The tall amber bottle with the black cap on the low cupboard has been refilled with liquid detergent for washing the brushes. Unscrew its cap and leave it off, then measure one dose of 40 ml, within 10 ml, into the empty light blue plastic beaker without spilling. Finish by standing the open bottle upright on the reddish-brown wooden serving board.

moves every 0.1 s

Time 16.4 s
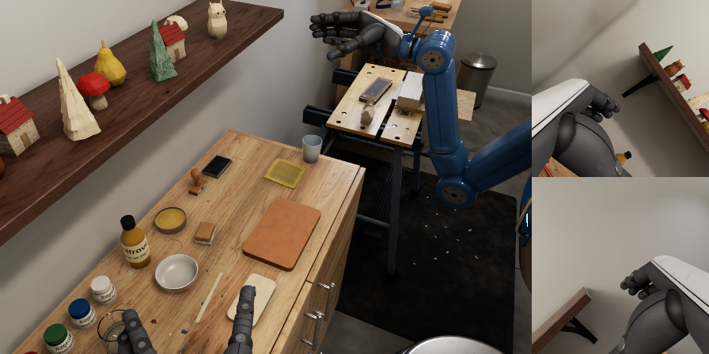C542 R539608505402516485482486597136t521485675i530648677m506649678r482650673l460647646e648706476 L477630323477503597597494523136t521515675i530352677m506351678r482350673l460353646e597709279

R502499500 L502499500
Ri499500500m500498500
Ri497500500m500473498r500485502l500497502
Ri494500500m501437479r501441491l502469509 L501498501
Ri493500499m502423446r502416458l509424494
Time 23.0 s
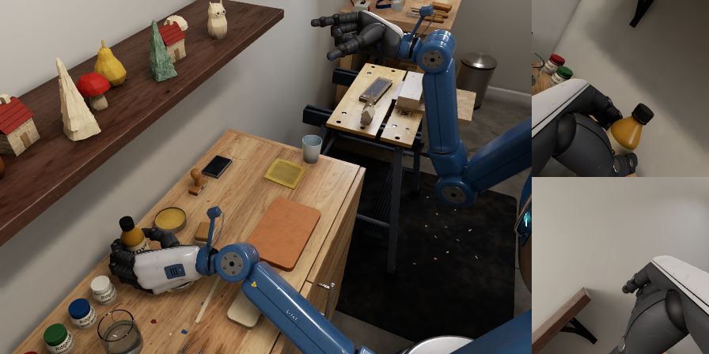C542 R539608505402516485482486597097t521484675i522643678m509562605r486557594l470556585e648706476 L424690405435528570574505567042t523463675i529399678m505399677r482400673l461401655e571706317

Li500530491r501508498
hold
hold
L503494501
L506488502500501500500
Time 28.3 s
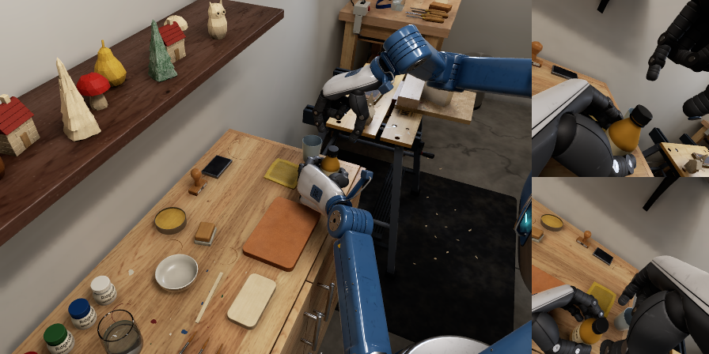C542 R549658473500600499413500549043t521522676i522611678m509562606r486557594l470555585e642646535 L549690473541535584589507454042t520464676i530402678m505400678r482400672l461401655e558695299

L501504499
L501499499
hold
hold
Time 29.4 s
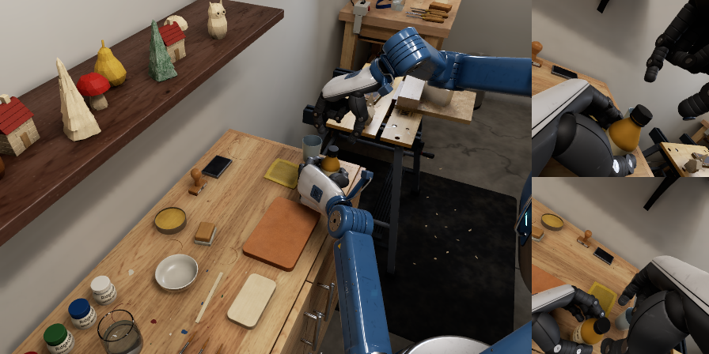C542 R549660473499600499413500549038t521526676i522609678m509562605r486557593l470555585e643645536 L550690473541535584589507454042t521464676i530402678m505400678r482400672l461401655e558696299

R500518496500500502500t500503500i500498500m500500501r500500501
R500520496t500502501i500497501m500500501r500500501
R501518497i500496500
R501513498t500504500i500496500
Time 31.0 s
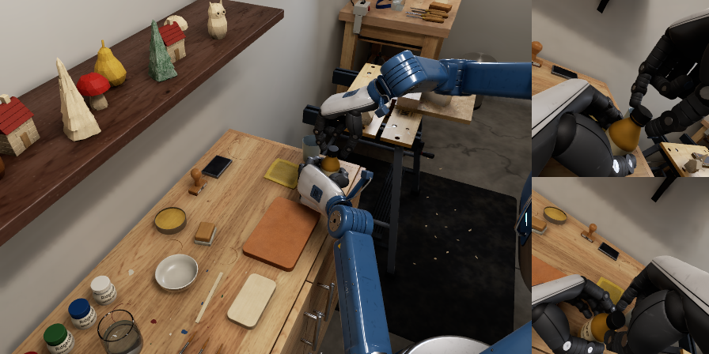C542 R548671472498600499413498549019t521538677i522596678m509561605r486557594l470555585e648650535 L550690473541535584589507454042t521464676i530402678m506400677r482400672l461401655e558696299

Rt500505500i500494500
Rt501508498i501492498r500500499
Rt503527492i504473491m500500497r500501496l500501497
Rt504542483i507458482m500499495r500500496l501500496 L500498499
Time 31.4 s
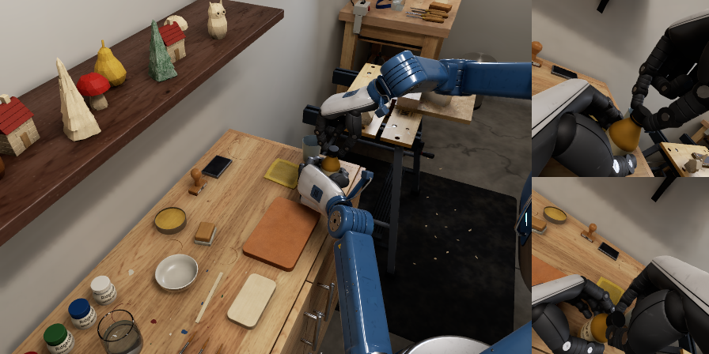C542 R548671472498600499413498549009t522545675i522590677m509561603r486557592l470556583e648650535 L550690473541535584589507454042t521464676i530402678m506400677r482400672l461401655e558696298

Rt504542482i507458481r500500496l501501496
Rt505544480i508456479m500500495r500500496l501501496
Rt505546479i508454477m500500495r500500496
R501499499r500501496l500501497
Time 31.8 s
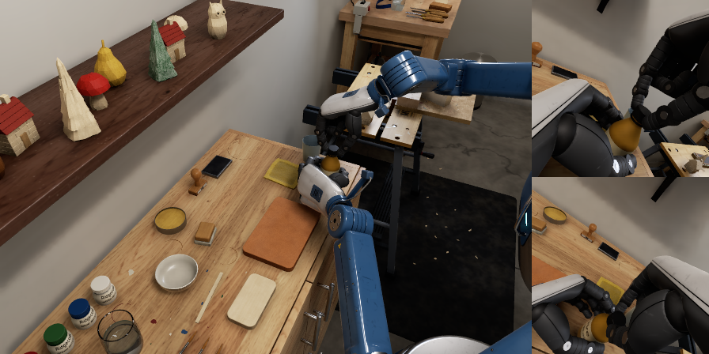C542 R548671472498600499413498549007t522547675i522589677m509561597r486557587l470557578e648650535 L550690473541535584589507454042t521464676i530402678m506400677r482400672l461401655e558696299

R501501499m500500496r500501496l500501497
R501502499m500500496r499501496l500501497
R501504498
R501505498t505545479m500501496r499501497l500501497
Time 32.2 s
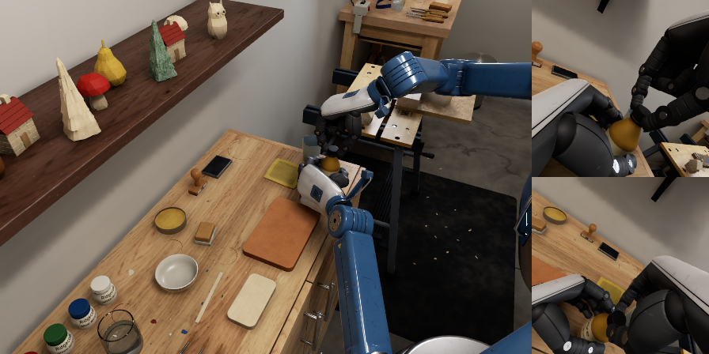C542 R548672471497600499413498549007t522547675i523590677m509561593r486558583l469558575e648650535 L549690473541535584589507454041t521464676i530402678m506400677r482400672l461401655e558696299

R501505499
hold
Rt505544479m500502498r500502498
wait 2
R501502499
R502500499t503534486i506463484
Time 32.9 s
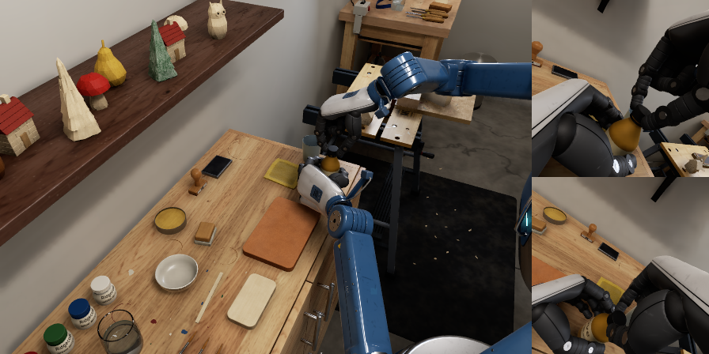C542 R548672472497600500413498549008t522547675i523590677m509564589r486560580l469559573e648650535 L549690473541535584589507454041t521464676i530402678m506400677r482400672l461401655e558696299

Rt501512496i502487496
Rt501500500i501500500
Rt501500500i501501500
Rt500499500
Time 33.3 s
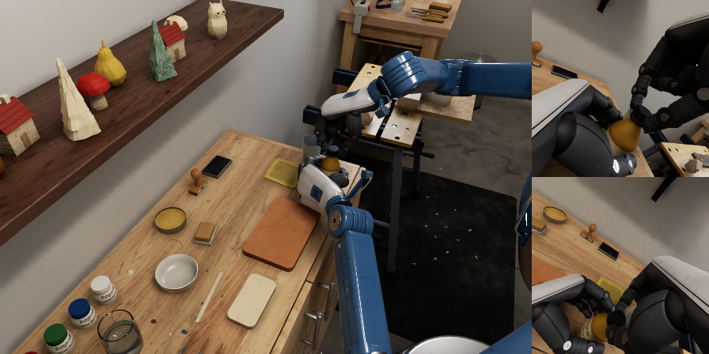C542 R548672472497600499413498549012t523545675i523592678m509564589r486560580l469559573e648650535 L550690473541535584589507454042t521464676i530402678m506400677r482400672l461401655e558696299

Ri500500499
Rt500498500i500502500
Rt500497499i500503500
hold
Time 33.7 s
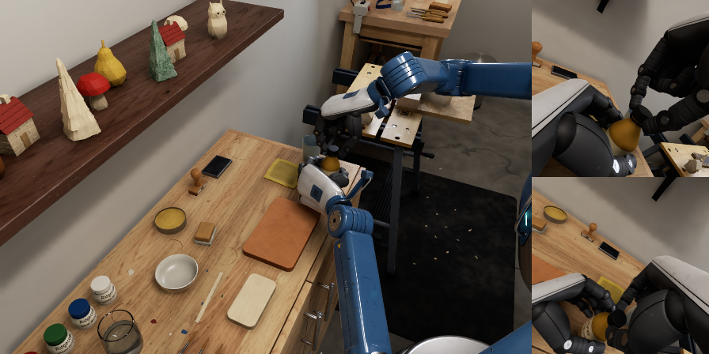C542 R549672472498600499413498549014t523543675i523594677m509564589r486560580l469559573e649651535 L550690473541535584589507454041t521464676i530402678m506400677r482400672l461401655e558696299

R501499500t500499500i500501500
R502500502t499496502i499502501m499498517r500497514l501496512
Rt499499502i499499501
Rt499501501i499497500l501498510
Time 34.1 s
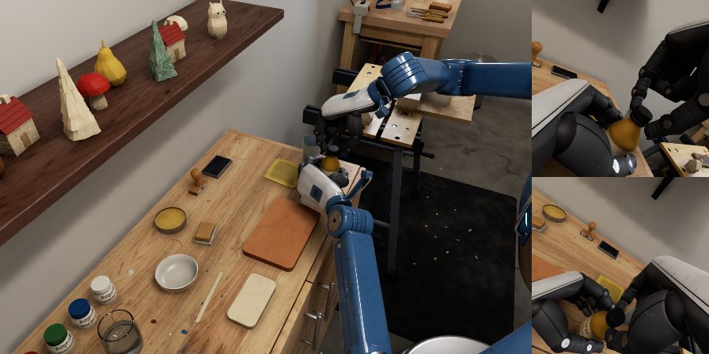C542 R549673473498600499413498549018t522540676i522597678m509561602r486557590l470555582e650650536 L549690473541535584589507454041t521464676i530402678m506400677r482400672l461401655e558695299

Ri499495500
Rt500499500i500499500
Rt501511497i502487497m500500498r500500499l500500498
Rt503529491i505470490m500500496r500500496l500500496
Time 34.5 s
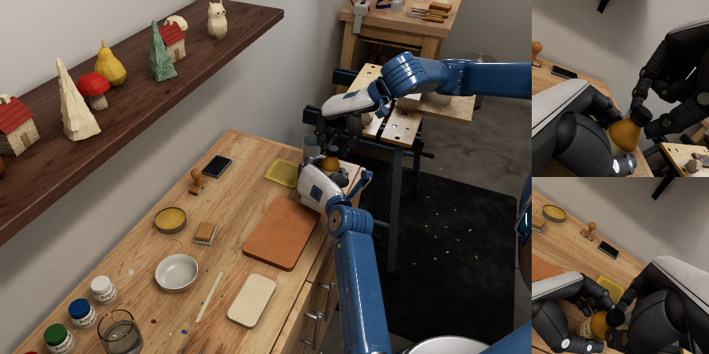C542 R549672473498600499413498549013t522543676i522593678m509562605r486557593l470555584e650650536 L549690473541535584589507454041t521464676i530402678m506400677r482400672l461401655e558695299

Rt505545481i508456480m500500495r500500496l501500496 Lt504453482
Rt505547478i508453476m500500495r500500496l501501496
Ri509453476m500500496r500500496l501501496
R501500498m500500496r500501496
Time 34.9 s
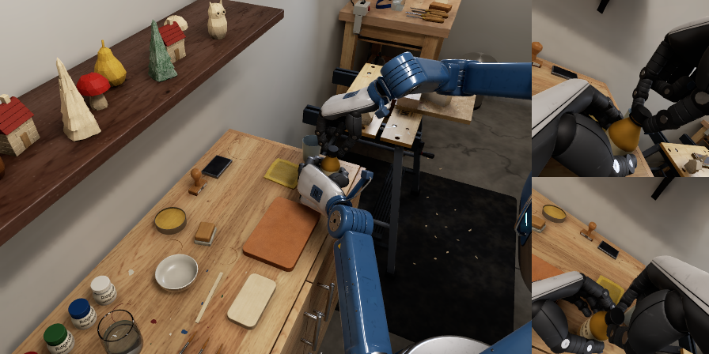C542 R549673473498600499413498549007t522548675i522590677m509562599r486557588l470556579e650650536 L549690473541535584589507454041t522464676i530402678m506400677r482401672l461401655e558696298

R500501498m500500496r500501496l501501497
R500502499m500500496r500501496l500501497
R501504499m500500496r500501496l500501497
R501505499m500500496r499501496l500501497
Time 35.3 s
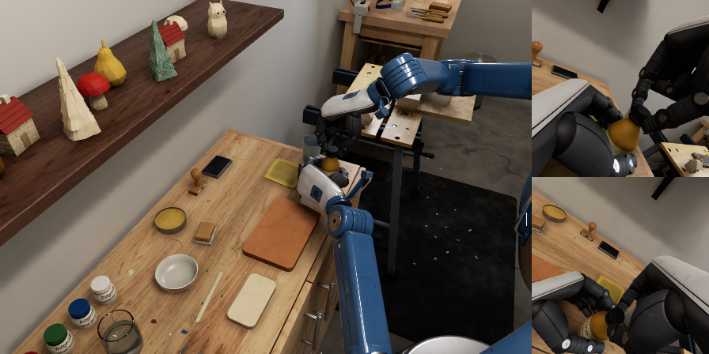C542 R549673472497600499413498549006t522549675i522590677m509562594r486558583l470558575e650651535 L549690473541535584589507454041t522464676i530402678m506400677r482401672l461401655e558696299

hold
Rt506544479m500501497r499502498l500501498
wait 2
R501502499
R501500499t504534486i507462484m500501500r500501499
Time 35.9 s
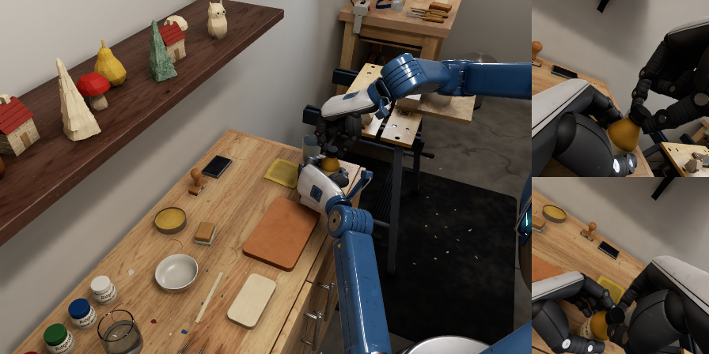C542 R549673472497600499413498549007t522549675i522590677m509563589r485560580l469559572e650651535 L549690473541535584589507454041t522464676i530402678m506400677r482401672l461401655e558695299

Rt501512496i502487496
Rt500500499i500501500m500499500r500499500
Rt500500499m500499500r500499500
Rt500499500i500501500
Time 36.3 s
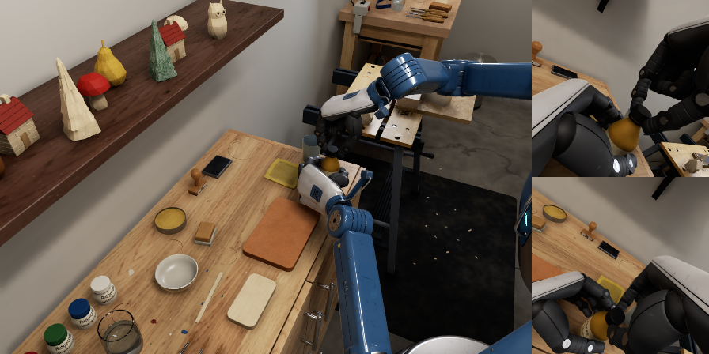C542 R549673472498600499413498549010t521546674i521593677m509563589r486559580l469559572e650651535 L549690473541535584589507454041t522464676i530402678m506400677r482401672l461401655e558696299

hold
R501499498t500498501i500502500
R500497496t500495501i500503500m500500503r500499502l500499502 Lt501455482i499523493m500514496r501508498
R498496495t500493501m500500506r500499505l500499505
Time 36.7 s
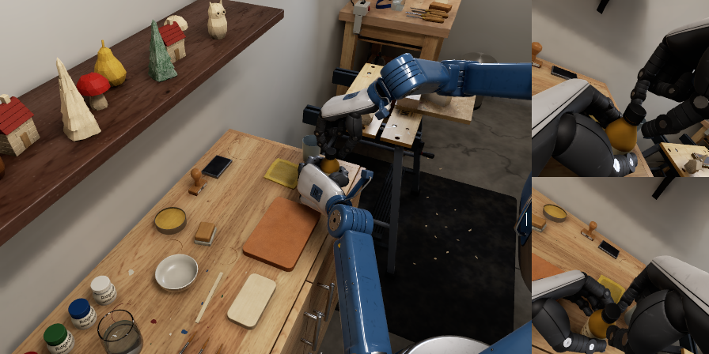C542 R549673472498600499413498549013t521544675i521594677m509563590r486559580l469559573e650651535 L549690473541535584589507454038t523463676i530405677m506401676r482401672l461401655e558695299

Rt500494501m500501510r500499505l501496506
Rt500496501m500499509r500499509l501498507
Rm500500504l501500505
R501498499t500503501i500498501m500499507r500499507l501500506
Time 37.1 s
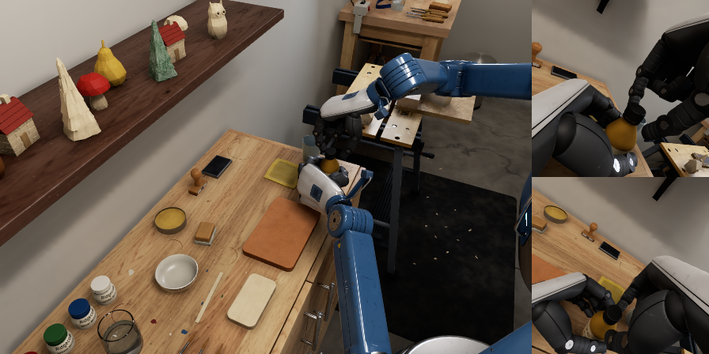C542 R548673471498600499413498549020t521538676i522596678m509562600r486557590l469556581e648651535 L549690473541535584588507454038t523462675i530405677m505400676r482401672l461401655e558695299

Rt500505500i500497500r500500504
Ri500496500
Rt500501500i500498500
Rt501512497i501488497m500501498r500500498l500500499 Lt499455482m501514496
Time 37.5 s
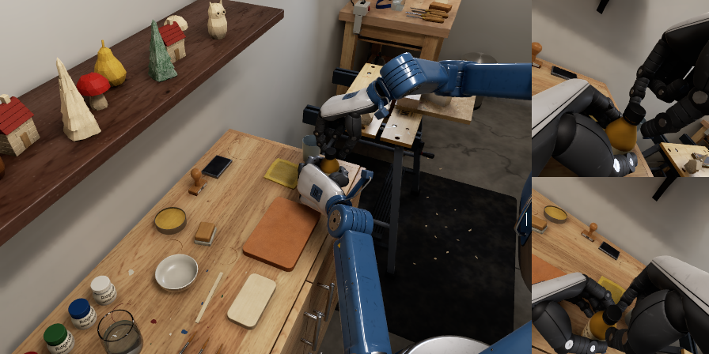C542 R548672471498600499413498549014t521542677i522593678m509561605r486557594l470555585e648651535 L549690473541535584588507454038t523462675i530405677m505400676r482401672l461401655e558695299

Rt500500501i500499500m499501500r500500501l501500500
Rt500503499i500496499r499500500l501500500
Rt501515495i502483495m500500497r500501497l500501497
Rt500497500i500499500m500500501r500500501l500500501
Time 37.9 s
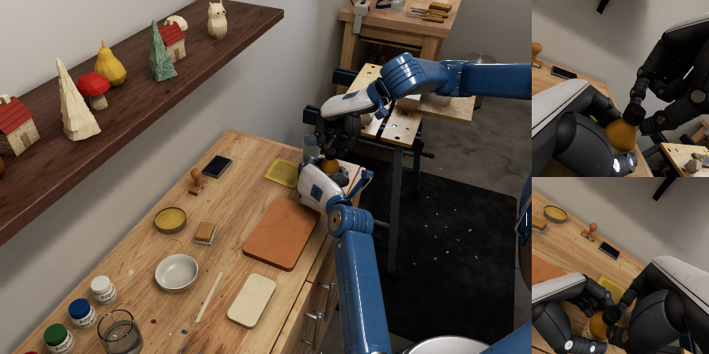C542 R548672471498600499413498549006t522548675i522589677m509562604r486557593l470556584e648651535 L550690473541535584589507454038t523463676i530405677m506401676r482401672l461401655e558695299

Rr500500501l500500501
Rt500492502i499502501
Rt500496501
Rt500500501i499501500
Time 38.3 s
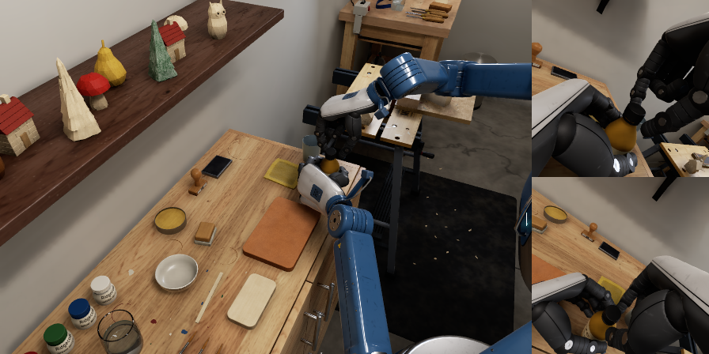C542 R548672471498600499413498549013t521542677i521591678m509562605r486557594l470556585e648651535 L549690473541535584589507454038t523462675i530405677m506401676r482401672l461401655e558695299

R501500499t501513497i502488497m500500498r500500498l501500499
Rt503531490i505472490m500500495r500500496l501500496
Rt505544481i508458481r500500496
Rt505536483i507462482m500500495r500500496l501501496
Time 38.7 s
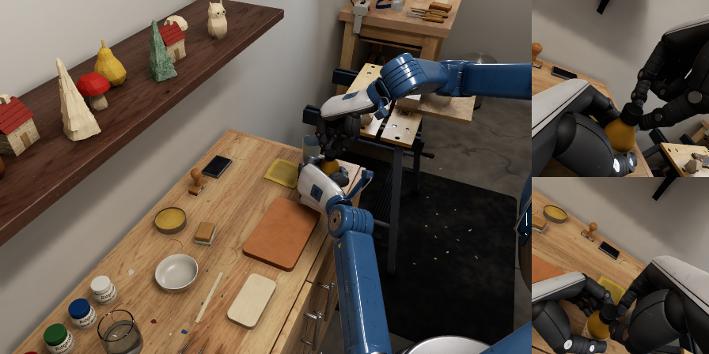C542 R548673472498600500413498549000t522561671i524577674m509562601r486557590l470556581e649651535 L549689472541535584589508454036t523462675i530408677m506401676r482401672l461401655e558695298

Rt503520491i504478490m500500496r500500496l501501496 Lt498456482i499518494r502508498
R500500498t505530485i506468483m500500496r500501496
R500502498t500486505i498512504m500500507r500500506l500499506
R500503498t500489505i498509504l500499507
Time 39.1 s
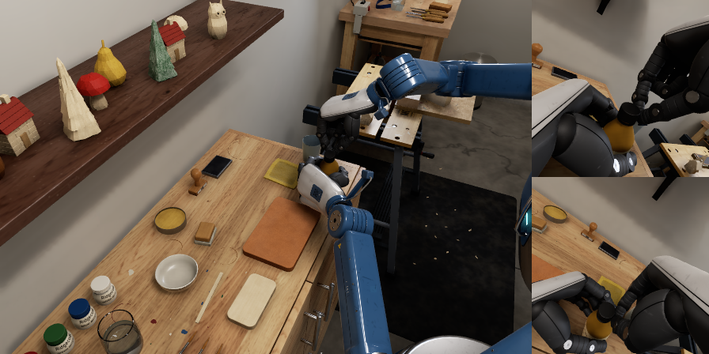C542 R548673472498600500413498549000t522562672i524577674m509562599r486557588l470556579e649651535 L549689472541535584589508454036t523461675i530408677m506400676r483401672l461401655e558695298

R501505498t500493505i498512504
hold
Rt500504500
R500499499t499505500i499501500
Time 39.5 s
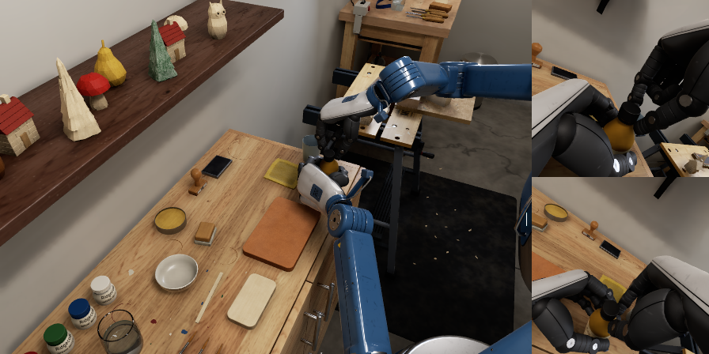C542 R548675471498600499413498549000t522555677i522589678m509562606r486557594l470556585e649652535 L549689473541535584589507454036t523461675i530407677m506400677r483401672l461401655e558695299

hold
Rt500503500 Lt497457483m501515496
Rt502516494i503481495m500500498r500500498l500500498 L500499499500500500500
Rt505534484i507463485m500499495r500500496l501500496
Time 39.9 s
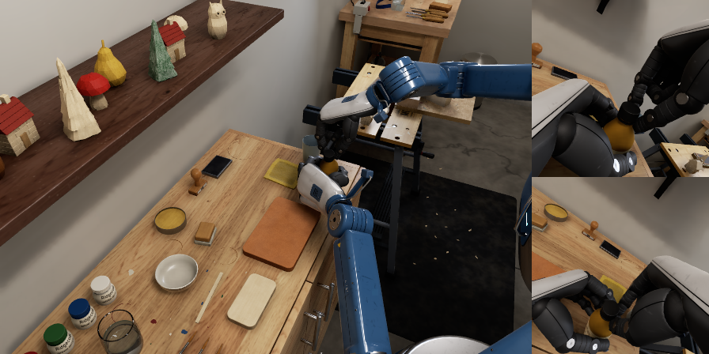C542 R548675471498600499413498549000t521561676i522585677m509562605r486557594l470556584e649652535 L549689472541536584589507454036t523461675i530407677m506400677r483401672l461401655e557695299

Rt507545474i510454475r500500496 L501499499
Rt506539478i508461479m500500495r500500496l501501496
Rt506538477i508462478m500500495r500500496l501501496
Rt506534481i508465482r500500496 L501499499
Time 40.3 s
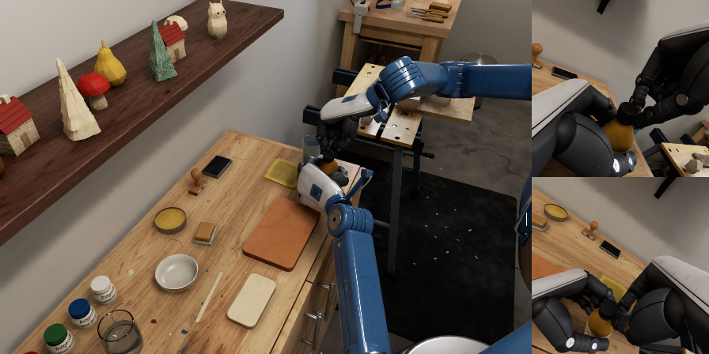C542 R548675471498600499413498549000t521566674i523579676m509562599r486557588l470556579e649652535 L549689472541536584589507454036t523461675i530408677m506400677r483400672l461401655e557695298

Ri507465482m500500496r500501496l500501497
Rm500500496r500501496l500501497
Rt506535481i507465482m500500496r499501496l500501497
Rt506535482m500500497 Lt497467489i499514496m500512497r501507498
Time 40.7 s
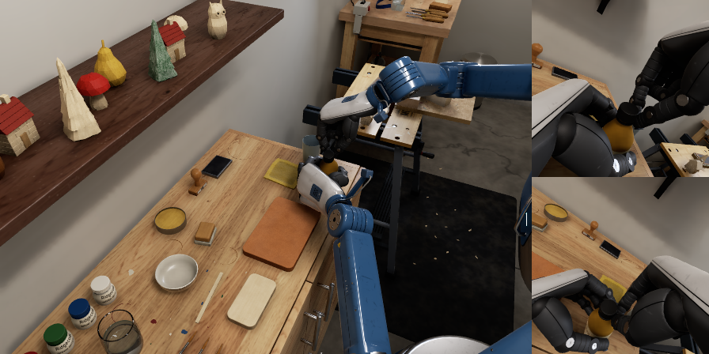C542 R548675471498600499413498549000t521565673i523579676m509562594r486558583l470558575e649652535 L549689472541535584589507454036t523461675i530408677m506400677r483400672l461401655e557695298

Rt504520490i505477489m500500501r500500501l501499501 Lt498489497i500505499m500504499r500502500
Rt501489500i500502499m499501505r500498504l501498505 Lt500501500i500499500m501500500r500499500
Rt499468502i497521502m500500506r500500507l500499505 Lm500499500l500499500
Rt498467503i497524503m500500509r500500506l500499504 Li500499500m500499500r500499500l500498500
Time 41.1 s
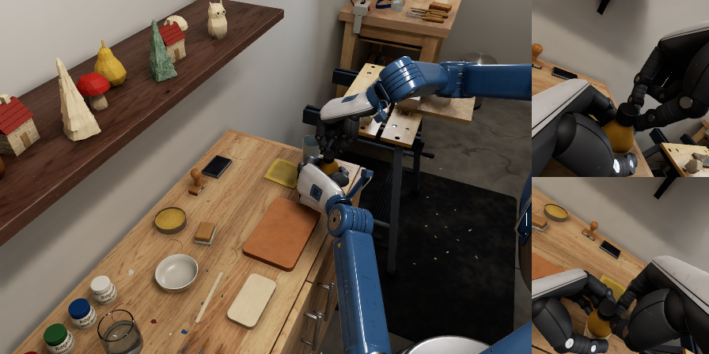C542 R548675471498600499413498549000t522555674i524583676m509563598r486556587l470556579e649652535 L549689472541535584589507454040t523464675i530406677m506398677r483399672l461401655e557695298

Ri497519503m500500503l500500502 Lt500499500i500499500m500499500r500499500
Rt500491501m500500503r500500503l500500502 Lt499501500i500497500m500497500r500497500l500496500
Rt500498500m500500503r499500503l501500502 Lt499508500i500491500m500493500r500493500l500491500
Rm500500503l501500502 Lt498514500i500487500m500490500r500489500l500489500
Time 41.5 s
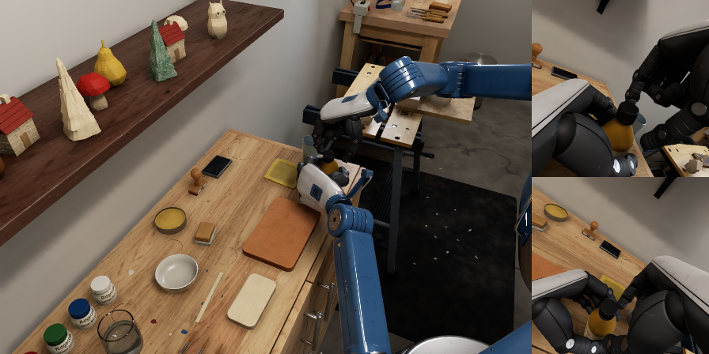C542 R548675471498600499413498549030t521531676i521602679m509562603r486557592l469556582e649652535 L549689472541535584589507454046t523466675i530402677m506395677r483395672l461396655e557695298

Rt500501500m500500503r500500502l501500502 Lt499512501i500488501m500491501l500490500
Rl500500502 Lm500496501r500496500
Lr500501500
Lm500502500r500502500
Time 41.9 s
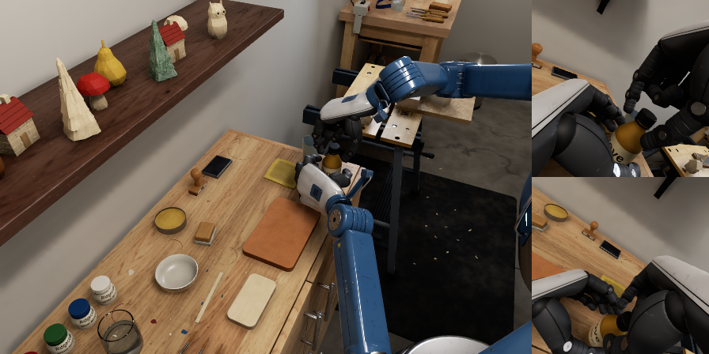C542 R548675471498600499413498549029t521532676i521603679m509562606r486557594l470556584e649652535 L549689472541535584589507454068t521478676i530390678m506387678r483387672l460386655e557695298

Lt500499500m500503500
hold
hold
R501496503i500498499 L501499500500502500500
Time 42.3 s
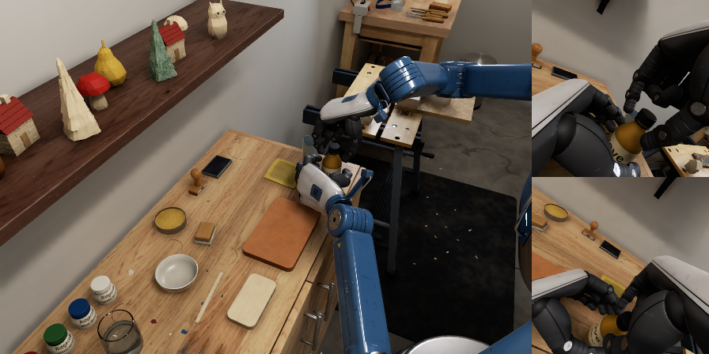C542 R548675471498600499413498549029t521532676i521603679m509562606r486557594l470556584e649652535 L549689472541535584589507454066t521477676i530390678m506390678r483389672l460386655e557695298

R502493506500500499500t500501500i500499499 L501500501500504500500
R502491508501500498500 L501502503501508500500
R502492507501498498500 L500503503501511499500
R501495504500491499500 L499502503500512499500
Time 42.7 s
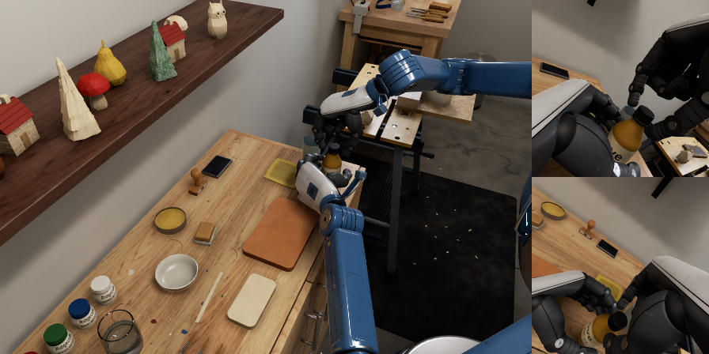C542 R549672475500600500412500548028t521532676i522601678m509562606r486557594l470556584e650649536 L550690474550534580583507445066t521477676i530390678m506390678r483389672l460386655e548687298

R500498501500482500500 L499501503500512499500
R501499500500471500500 L499500501500509499500
R502498499500463501500 L499499500500506500500t500499500i500502500m500502500r500501500l500502500
R502497499499460501500 L500499499t500496500r500503500l500503500
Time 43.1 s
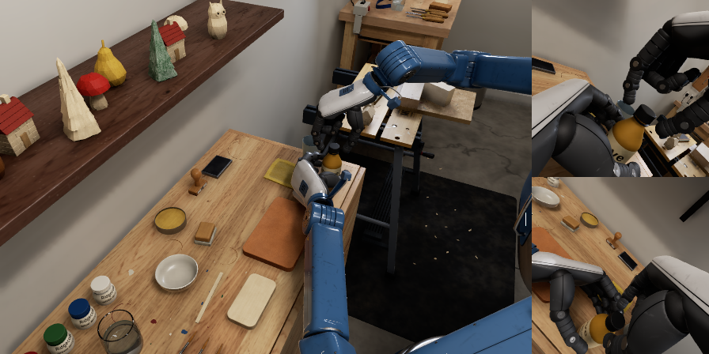C542 R549672475501600501401501510028t521532676i522602678m509562606r486557594l470556584e660645540 L550691475560533573575506435065t521477676i530390678m506390678r483389672l460386655e534673300

R501498499499461501500 L500499499t500499500i500501500r500501500l500501500
R500498499498467501500 Lt500495500i500503500m500502500r500502500l501501500
R500498499498475501500 Lt501479496i499512498m500507498
R500498499498486501500 Lt500498500i500502500m500501500l500501500
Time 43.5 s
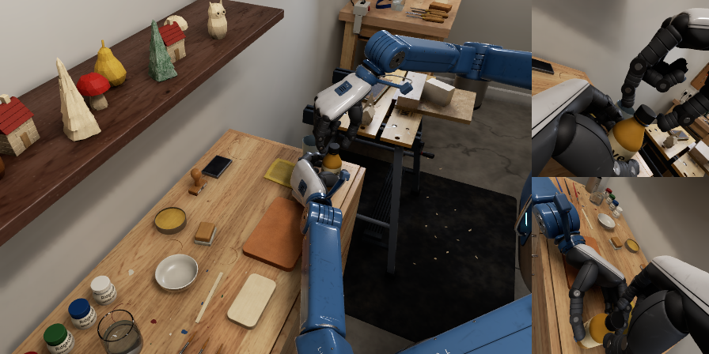C542 R549672475501600501407501462028t521532676i522602678m509562606r486557594l470556584e666640543 L550691475561533572575506434053t522469676i530396678m506394678r483391672l461388655e533671300

R500499499499495501500 Lt499505501i500497500
Lt499510502i500495501
R501499498 Lt500502501i500501500m500501500r500501500l500501500
Lt500495500i500505500m500505500r500504500l500504500
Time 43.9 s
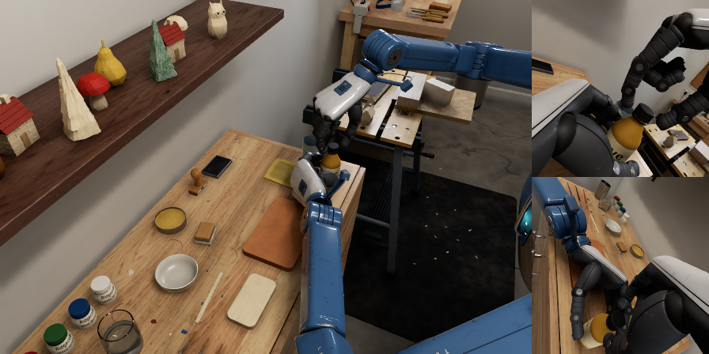C542 R549672475500600500409500458028t521532676i522602678m509562606r486557594l470556584e667640543 L550691475561533572575506434060t521475677i530393678m506393678r483392672l461389655e533671300

Li500506500r500505500l500505500
Lt500494500i500505500m500501500r500505500l500505500
Lt500495500i500505500r500505500l500505500
Lt500500499i500502500r500505500l500505500
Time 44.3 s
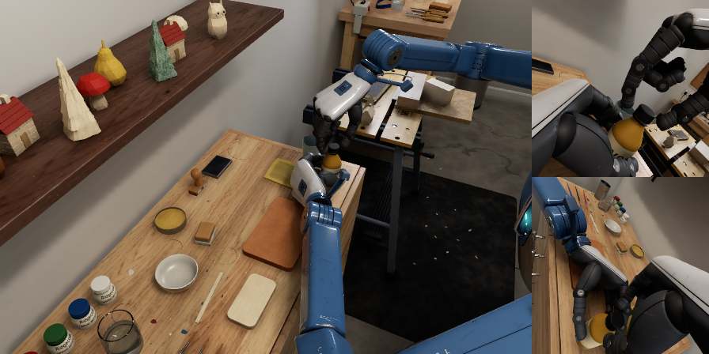C542 R549672475500600500409500458028t521532676i522602678m509562606r486557594l470556584e667640543 L550691475561533572575506434050t521469677i530399678m506396678r483398672l461395655e533671300

Lt501483496i500509498m500506498r500506500l500506500
Lt503463489i499520495m500512497
Lt506447480i499528491m500516495r500507498
Li499528491r500508498
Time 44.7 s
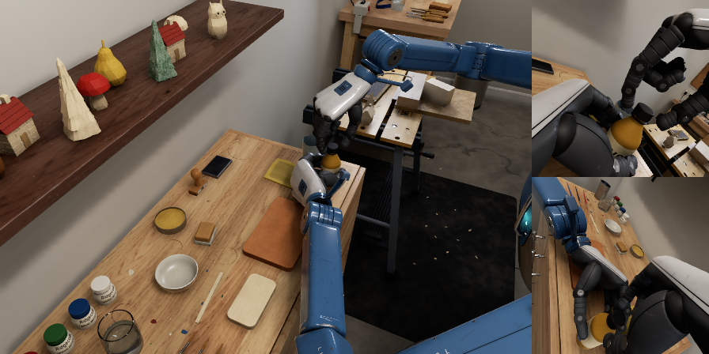C542 R549672475500600500409500458028t521532676i522602678m509562606r486557594l470556584e667640543 L550691475561533572575506434044t522465676i530400678m506398677r482401673l460401655e533671300

Li499530491m501516495l500501500
Lt504451481
hold
Ri499501500 Lt503450480m500515496
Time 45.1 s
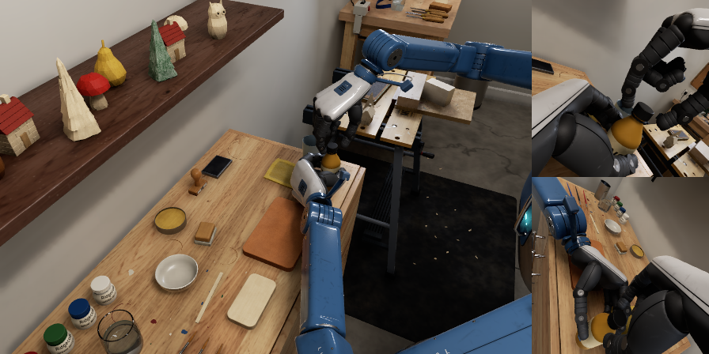C542 R549672475500600500409500458028t521532676i522602678m509562606r486557594l470556584e667640543 L550691475561533572575506434043t523465676i529401678m506399677r482403672l460402655e533671300

R501499499i500502500 L502499498500500501500
R502499498t501509499i501492499m500500498r500500498l501500499 L502499498500500502500
R503499498t500500501i500501500m499500500r499500500l501499501 L503500498501500503500
R503499498t500501501i500499501r500500501 L503500498501500503500
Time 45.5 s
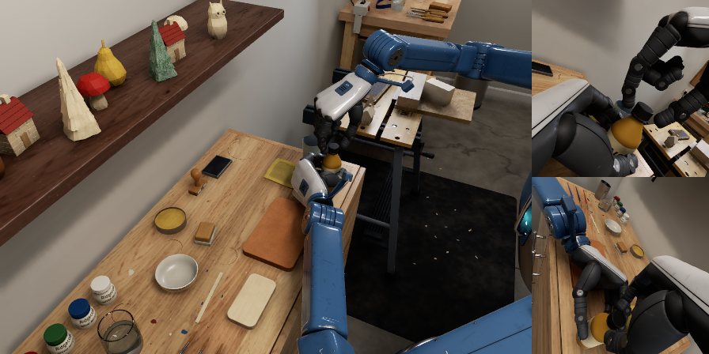C542 R550672475500600500409500458024t522536677i522600678m509562605r486557593l470555584e667640543 L551691474560535572574509434043t523464676i529401678m505399678r482403672l460402655e533672300

Rt501513497i501489498m500500499r500501499l500500499
Rt500500499i499501501m501500500r500501500l500501500 Lt502450480
Rt500500499i500499500m500500501 L500500499
Rt499492501i499506501m500500501r500500501l500500501
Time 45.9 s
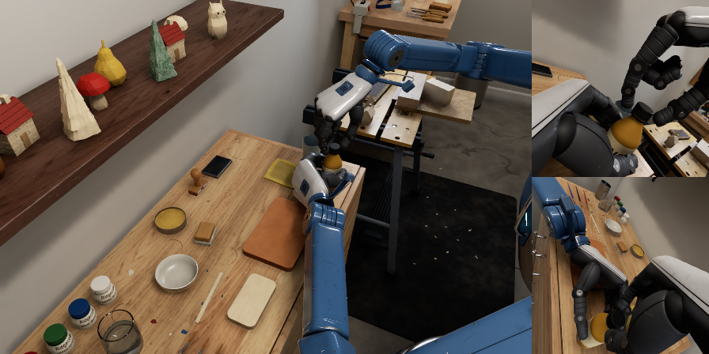C542 R550672475500600500409500458021t522538676i522598678m509562606r486558593l470556584e667640543 L551691474559535572574510434043t523464676i529401678m505399678r482403672l460402655e534673300

Rt500497501i500499500
R501499499t500500501i500498500 Lt501450480
R501500499t501515497i501484496m500500497r500500497l501500497
Rt500502500i499499500m499500500r499500500l501500500
Rt500502501i499499501m500500501r500500501
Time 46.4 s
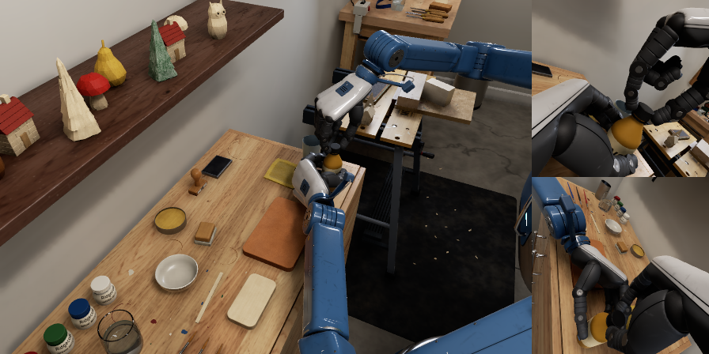C542 R550672475500600500409500458012t522544675i522592677m509562604r486557592l470556583e668640543 L551691474559535572574510434043t523465676i529401678m505399678r482403672l460402655e534673300

Rt500504499i501495499m500500501r500500501l500500501
R501499498t503528491i505472490m500500496r500501497l500500497
Rt505546480i508455479r500500496l501500496 Lt500450480r501507498
Rt505546479i508453477m500500495r500500496l501501496
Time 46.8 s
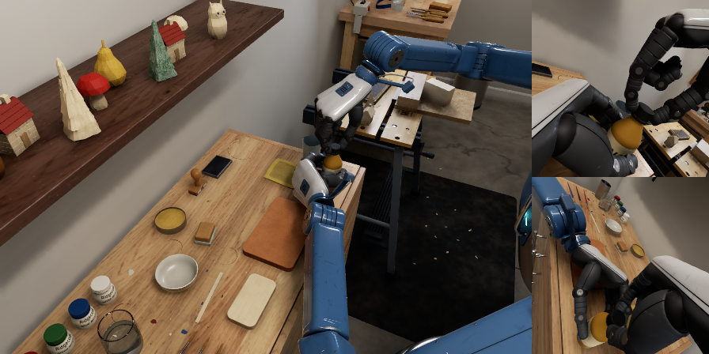C542 R550672475500600500409500459008t522546675i523590677m509562602r486558591l470556582e668640543 L551691474559535572574510434043t522465676i529401678m505400678r482403672l460402655e534673300

Rm500500495r500500496l501501496
Rr500500496 L501500499500500500500
R501499499i508453477m500500496r500501496l500501497
R501501499500499499500m500500496r500501496l500501497
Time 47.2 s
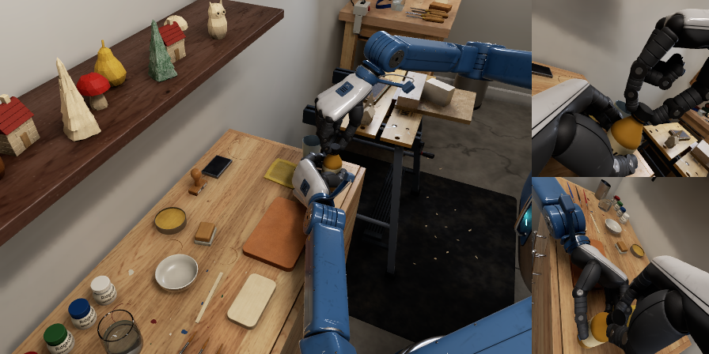C542 R550672475500600500409500459008t522547675i523590677m509562597r486558586l470557577e668640543 L551691474559535573575510434043t522465676i529401678m505400678r482403672l460402655e535674300

R500502498
R500504498m500500496r500501496l500501497
R501506498500500500500
Rm500501497r499501497l500501497 Lt499450480
